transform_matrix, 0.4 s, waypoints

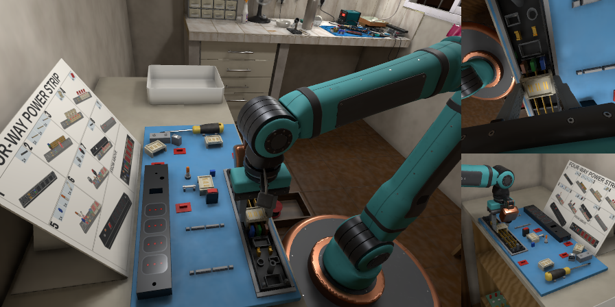R 473 103 51, -6 -1 -100, 99 12 -6, 50. Camera 601 490 514, -12 -78 -61, -99 9 9
matrix: -0.117 0.991 -0.058 0.473 0.993 0.117 -0.008 0.103 -0.001 -0.059 -0.998 0.051; gripper: 0.050

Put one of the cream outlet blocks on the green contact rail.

matrix: -0.116 0.993 -0.007 0.472 0.993 0.116 -0.002 0.103 -0.001 -0.008 -1.000 0.044; gripper: 0.037
